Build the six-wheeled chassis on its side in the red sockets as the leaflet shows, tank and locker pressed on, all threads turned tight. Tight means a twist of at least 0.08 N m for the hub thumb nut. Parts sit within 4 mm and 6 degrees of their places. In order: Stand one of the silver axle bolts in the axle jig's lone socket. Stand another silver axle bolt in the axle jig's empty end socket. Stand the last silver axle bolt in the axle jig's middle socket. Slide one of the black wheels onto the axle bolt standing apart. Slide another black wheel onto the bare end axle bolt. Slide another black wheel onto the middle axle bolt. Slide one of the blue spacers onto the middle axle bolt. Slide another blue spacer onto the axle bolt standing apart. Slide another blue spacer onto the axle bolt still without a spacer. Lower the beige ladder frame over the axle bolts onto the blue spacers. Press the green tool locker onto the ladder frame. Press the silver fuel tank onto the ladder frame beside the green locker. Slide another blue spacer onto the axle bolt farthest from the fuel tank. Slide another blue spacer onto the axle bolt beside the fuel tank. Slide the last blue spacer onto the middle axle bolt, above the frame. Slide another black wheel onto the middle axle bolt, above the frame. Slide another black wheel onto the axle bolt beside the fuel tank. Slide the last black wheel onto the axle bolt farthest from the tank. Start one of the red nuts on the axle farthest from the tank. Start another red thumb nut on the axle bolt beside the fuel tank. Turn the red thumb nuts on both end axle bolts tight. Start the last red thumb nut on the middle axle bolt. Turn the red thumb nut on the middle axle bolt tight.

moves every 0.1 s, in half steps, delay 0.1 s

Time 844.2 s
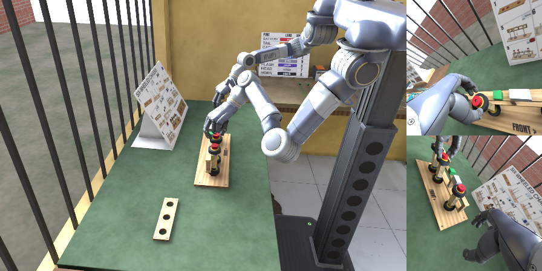C532 R531660570500600500413500451060t515509624i524584625m506584626r490541566l479539559e623601616 L517653496497600499590503544038t515479624i524427625m506426625r490459566l478461559e563625436

hold
L502500498
Lt500494500i500506500m500506500
Lt500489500i500511500m500511500
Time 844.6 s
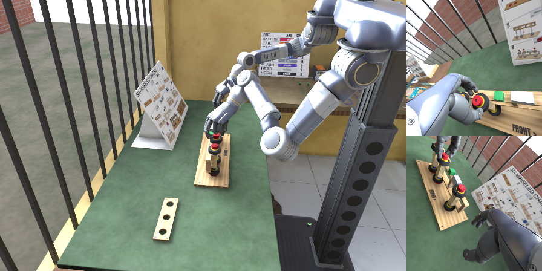C532 R531660570500600500413500451060t515509624i524584625m506584626r490541566l479539559e623601616 L518653496497600499588503547038t515479624i524427625m506426625r490459566l478461559e563625437

L502498498t500489500i500511500m500511500
Lt500498500i499501500m500501500
L502500496500510500500t501493498i499502499m500501499r500500498l501500499e497496490
L502500496500532500500t501488496i499504498m500503498r500500497l501500497e503496466
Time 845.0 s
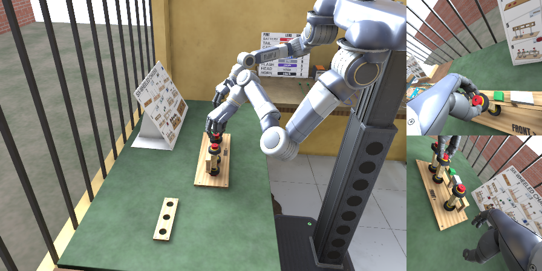C532 R531660570500600500413500451060t515509624i524584625m506584626r490541566l479539559e623601616 L518653496497600499588503547022t515472625i524435626m506436625r490459566l478461559e563625437

L500500498500560500500m500505498
L500500496500586498500t500489497i499507498m500506498r500500497l501500497e527496414
L502498496500604498500r500500497
L502498496502610500500l500500498e518464399
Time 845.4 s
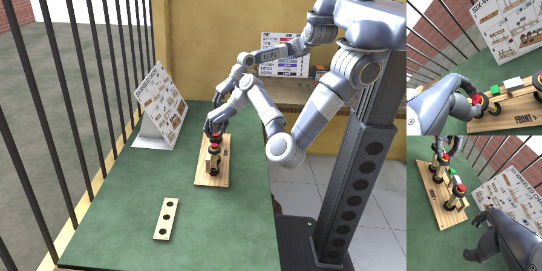C532 R531660570500600500413500451060t515509624i524584625m506584626r490541566l479539559e623601616 L517653496498600499600502505019t515469623i524435625m506435625r490460563l479461556e566624425

L502500498502608500500r500500497l500500498
L502500498502600500500
L502500498502592498500r500499497l500499498
L500500496500586498500
